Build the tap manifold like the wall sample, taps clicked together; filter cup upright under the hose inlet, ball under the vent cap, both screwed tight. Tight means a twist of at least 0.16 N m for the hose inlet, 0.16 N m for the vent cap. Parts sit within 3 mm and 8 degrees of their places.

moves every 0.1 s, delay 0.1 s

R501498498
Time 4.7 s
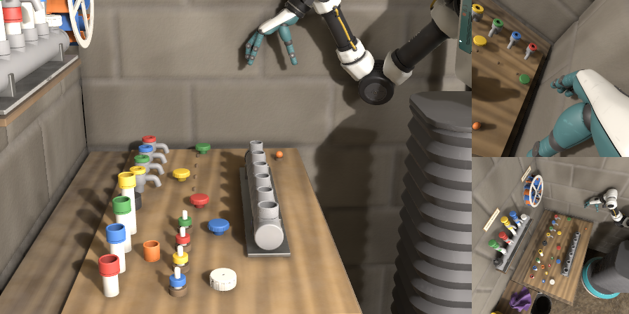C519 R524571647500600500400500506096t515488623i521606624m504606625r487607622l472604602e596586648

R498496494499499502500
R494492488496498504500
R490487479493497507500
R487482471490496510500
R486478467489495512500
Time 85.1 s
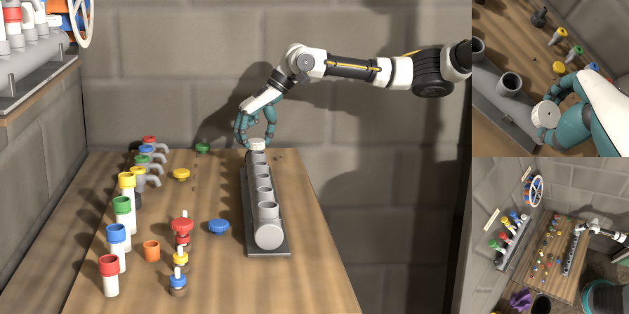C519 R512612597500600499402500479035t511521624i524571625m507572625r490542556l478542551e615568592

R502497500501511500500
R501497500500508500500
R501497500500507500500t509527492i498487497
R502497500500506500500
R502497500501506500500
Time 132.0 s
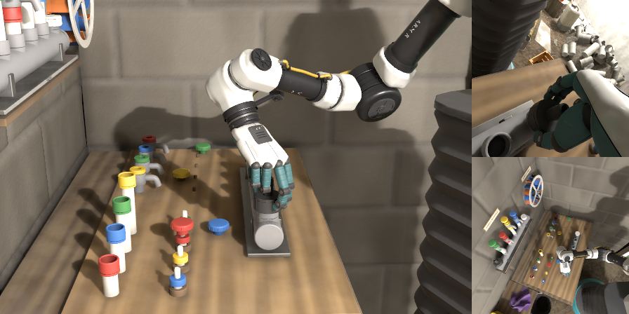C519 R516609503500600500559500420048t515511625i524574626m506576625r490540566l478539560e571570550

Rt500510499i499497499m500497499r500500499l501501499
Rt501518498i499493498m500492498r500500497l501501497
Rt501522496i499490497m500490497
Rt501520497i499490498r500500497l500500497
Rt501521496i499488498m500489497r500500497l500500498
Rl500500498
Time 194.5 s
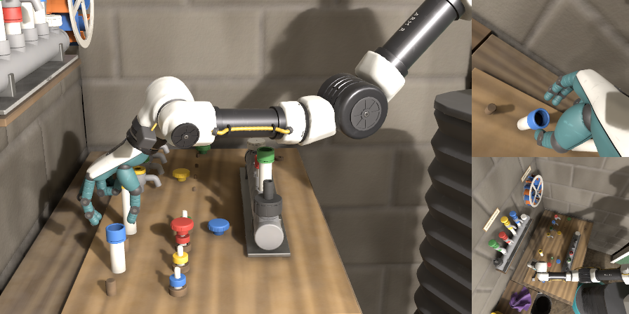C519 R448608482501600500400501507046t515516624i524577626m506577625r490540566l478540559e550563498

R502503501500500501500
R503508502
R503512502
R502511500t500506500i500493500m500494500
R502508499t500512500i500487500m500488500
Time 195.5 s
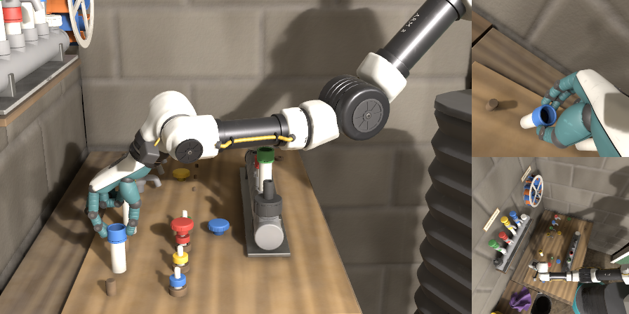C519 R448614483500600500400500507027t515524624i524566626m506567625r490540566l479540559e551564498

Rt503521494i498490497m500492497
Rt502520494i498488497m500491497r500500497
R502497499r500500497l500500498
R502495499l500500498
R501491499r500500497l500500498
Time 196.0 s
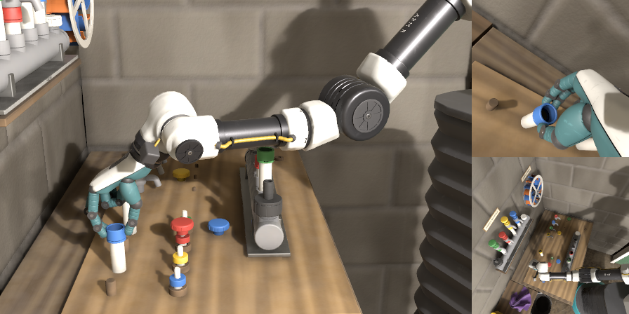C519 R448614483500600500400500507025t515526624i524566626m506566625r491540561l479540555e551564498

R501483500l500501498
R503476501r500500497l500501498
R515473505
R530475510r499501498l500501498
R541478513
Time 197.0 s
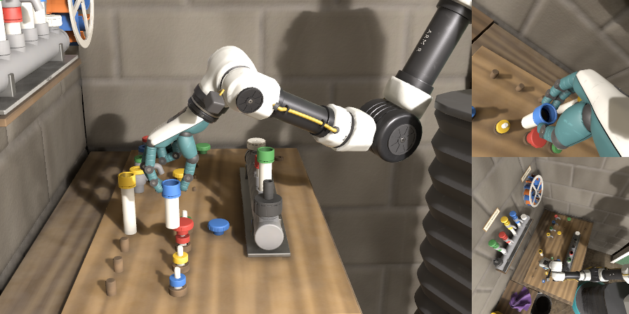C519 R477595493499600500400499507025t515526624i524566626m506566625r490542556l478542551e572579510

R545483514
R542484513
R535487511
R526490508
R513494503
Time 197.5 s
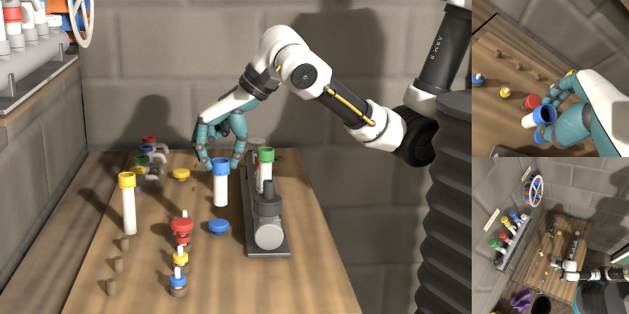C519 R495589499499600500400499507025t515526624i524566626m506566625r490543556l478542551e583583516

R504497500
hold
R500499499
hold
hold
B499499500
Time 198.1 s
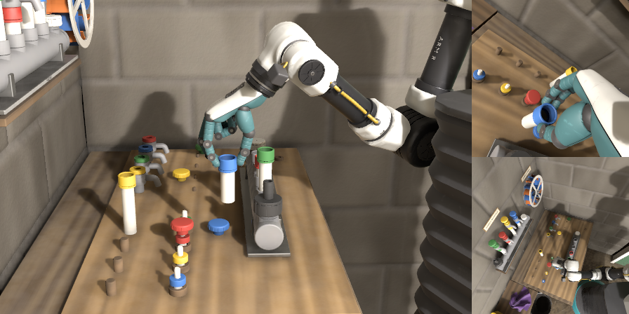C519 R497588499500600500400500507025t515526624i524566626m506566625r490543556l478542551e585583517

B498495500
B495489500
B493482500
B490477500
B488472500
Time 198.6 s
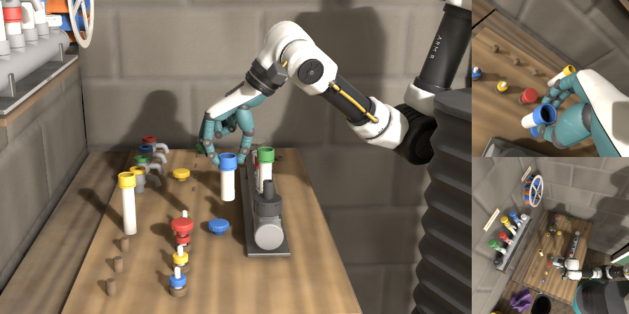C519 R496588504500600500400500507025t515526624i524566626m506566625r490543556l478542551e584583525

B486467500
B485463500
B483461499
B482458499
B482457500
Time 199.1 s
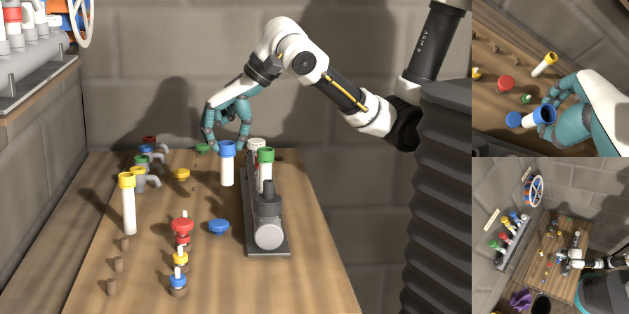C519 R496588523500600500400500507025t515526624i524566626m506566625r490543556l478542551e584583541

B481456500
Rt504520494i498487496 B481457500
B482457499
B483459500
B484462500
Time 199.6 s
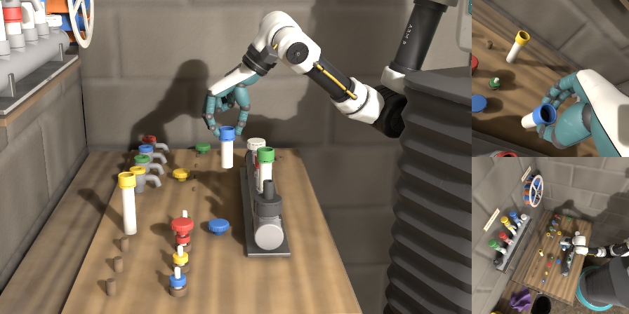C519 R495588547500600500400500507025t516526624i524566626m506566625r490543556l478542551e583583565

B485466500
B487471499
B489475499
B492480500
B494486500
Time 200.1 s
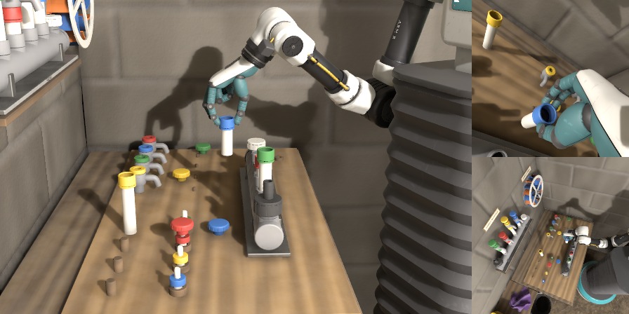C519 R495588567500600500400500507025t516526624i524566626m506566625r490543556l478542551e583583585

B497492500
hold
hold
hold
hold
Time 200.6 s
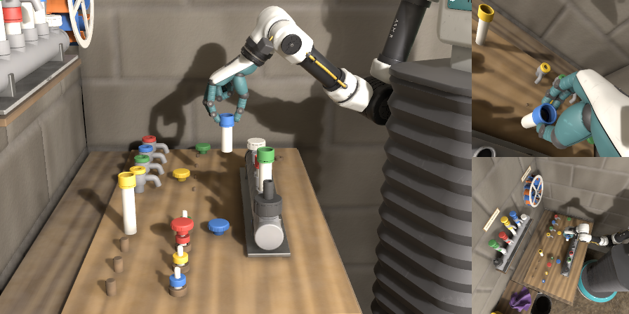C519 R495588570500600500400500507025t516526624i524566626m506566625r490543556l478542551e583583587

hold
R510498506
R521498510
R533499515500499500500
R538500517t502520494m500493498
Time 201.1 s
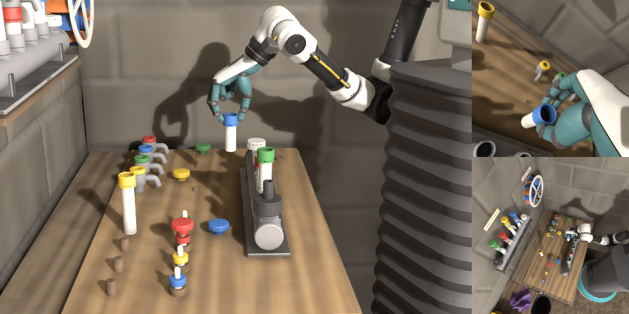C519 R500588573500600500400500507025t516526624i524566626m506566625r490543556l478542551e589584594

R535502515
R526503511
R514502505
hold
hold
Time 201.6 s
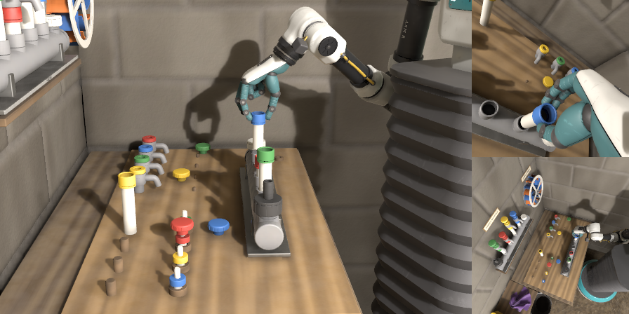C519 R513589579500600500400500506025t515526624i525566626m506566625r490543556l478542551e600583604

hold
hold
hold
R499499498
hold
hold
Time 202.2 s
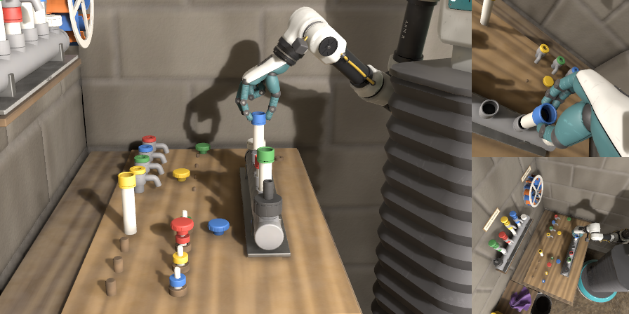C519 R513589579500600500400500506025t515526624i525566626m506566625r490543556l478542551e599583604

hold
R501500499
R501502499
R501503499500500501500
R500504499
R500505498
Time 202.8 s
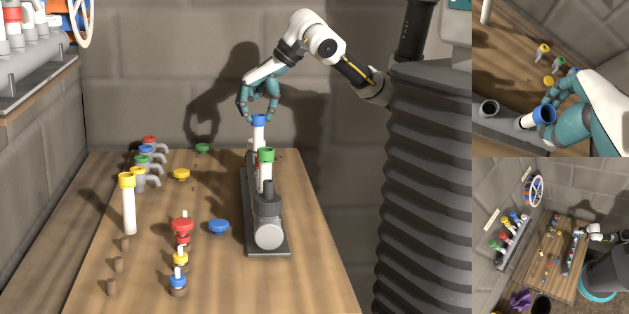C519 R513591579499600500400499506025t515526624i525566626m506566625r490543556l478542551e601583604

R500505498
R500505498
R500505499
R500504499
hold
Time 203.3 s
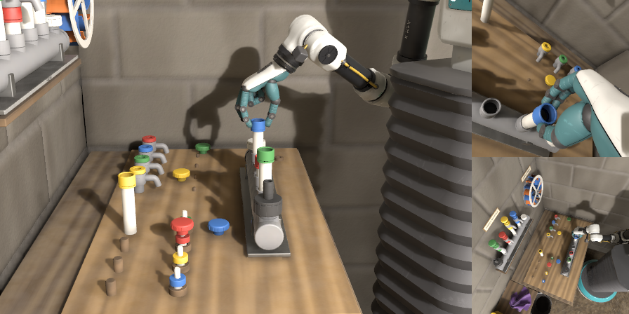C519 R513594579499600500400499506025t515526624i525566626m506566625r490543556l478542551e603583604

hold
hold
R501502498t504531488i497482494m499487495r500500501
R501506498t505539482i496477491m499482492
R500509499t505540482
R500508499t505540481i496475490m499480491r499500499
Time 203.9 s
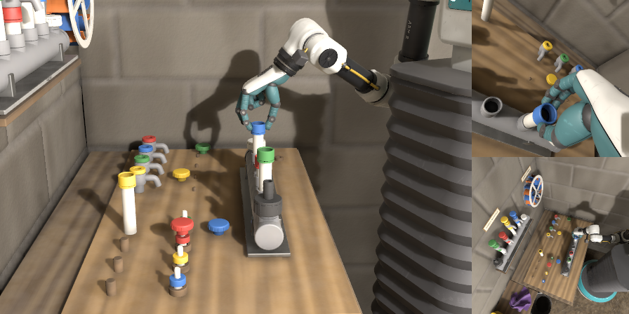C519 R513596579499600500400499506024t515527624i525566626m506566625r490543556l478542551e604584604

R500508499
R500511499t506540481
R500514499
R500516499t506540482i495477492m500480491
R500516499
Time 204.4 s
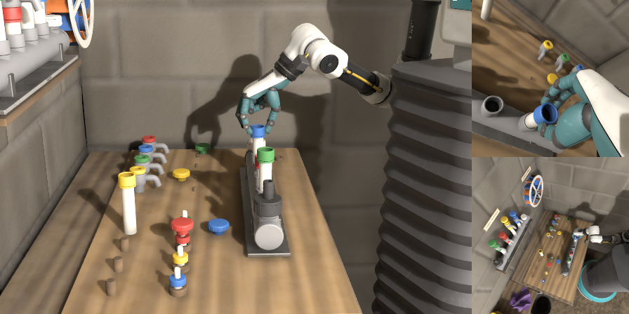C519 R513598579497600500400497506023t514527624i526565625m505565624r489543556l478542551e606583604

hold
hold
hold
R500506499t504532488i496483495m501486495
R500499499t501511498i498494499m501495499
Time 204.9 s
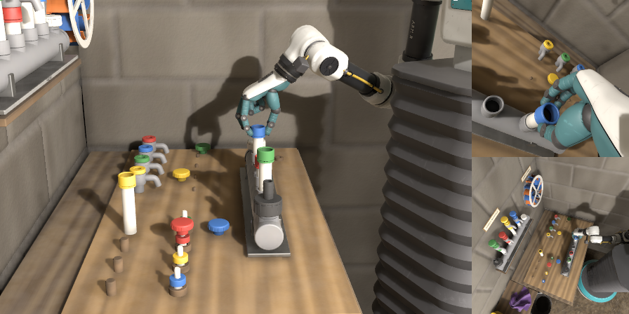C519 R513598579498600500400498506023t514526624i526564625m504564624r489543556l478542551e605583604

R500499499t500499500i500501500m500501500
R501499499t500497500i500503500m499503500
Rt500497499i501506500m499505500
Rt500492500i500513500m500513501r500498504l500500503
Rt500493500i498510500m502509501r500499504l500499503
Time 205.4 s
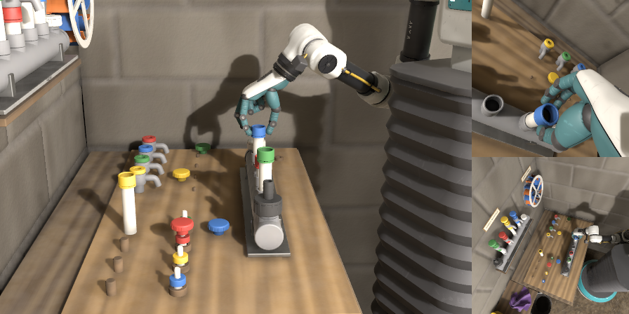C519 R513598579499600500400499506035t514520624i526571626m504571624r489542557l478541552e605584604

Rt501497501i498505500m502505501r500498507l501498506
Rt501500500r500500504
Rt501500500i499501500m501501500r500500503l500500503
R500497499r500500502l500500502
R500494499r500500502
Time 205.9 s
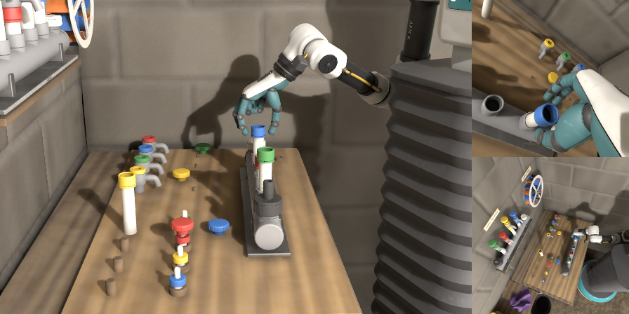C519 R513598579499600500400499506045t515516624i524577626m506577625r490541563l478540558e605584604

R499484498
R496476495501499500500r500500501l501500501
R482478483501496500500r500499501
R468486469500493500500
R459493460500491499500
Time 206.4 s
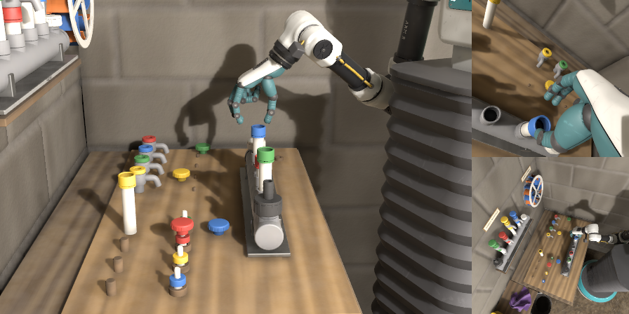C519 R506590573499600500400499501046t515516624i524577626m506577625r490540566l479539559e594585594

R457497459500491499500
R457500460500491500500
R457501460500491501500
R459502461500491501500
R459502460500490501500
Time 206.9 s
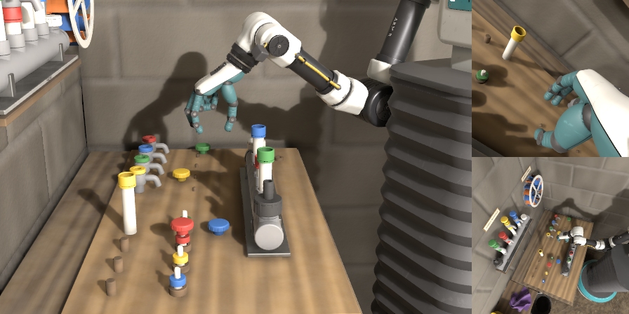C519 R484590552500600500401500485046t515516624i524577626m506577625r490540566l479539559e575580573

R459503461500490500500
R458504460499490500500
R458505461499490501500
R459507462500490501500
R461509464500490501500
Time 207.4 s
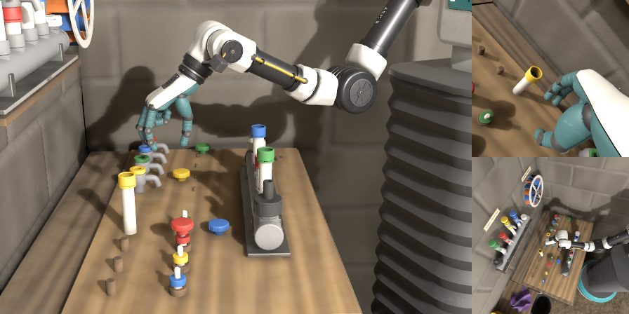C519 R462593532501600501406501467046t515516624i524577626m506577625r490540566l479539559e557568560

R463510466499491501500
R469510472499492501500
R477508479500494501500
R488505488500497501500
hold
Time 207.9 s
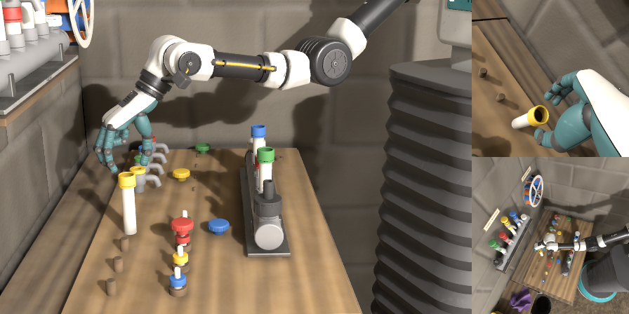C519 R447598519501600501411501455046t515516624i524577626m506577625r490540566l479539559e544552554

R501499500
hold
hold
R501499500
hold
R502498500
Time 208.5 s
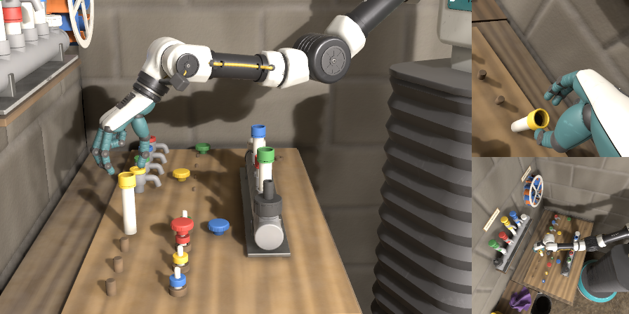C519 R447598519500600500411500455046t515516624i524577626m506577625r490540566l479539559e544552554

hold
hold
R502498500
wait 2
R501503501
R501508501
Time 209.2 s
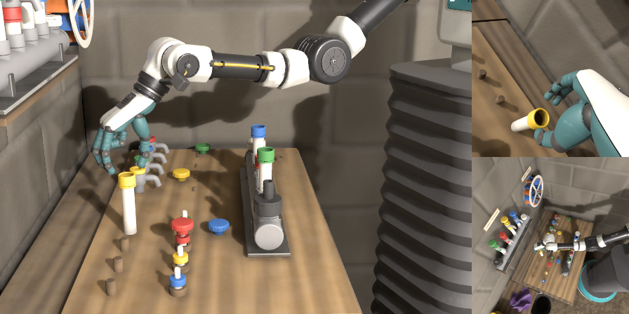C519 R447598519500600500411500455046t515516624i524577626m506577625r490540566l479539559e544553554

R502512501
R502512500t500506500i500493500m500494500
R502509500t500512500i500487500m500488500
R501504500t500512500i500487500m500488500
Rt500511500i500487499m500488500
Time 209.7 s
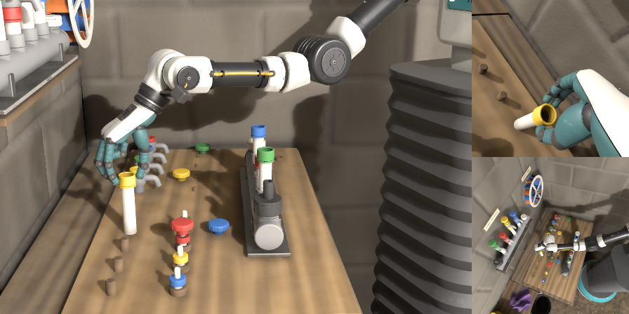C519 R447604520500600500411500455028t515524625i524567626m506568625r490540566l479539559e544553554

Rt500502499i500497499m500499499
R502500499t501511497i499495498m500497498r500500498l500500499
Rt502521493i498493497m500494496r500500497l500500497
Rt502522494i498490497m499491497l501500497
R502498500t502522494i498488497m499490497r500500497
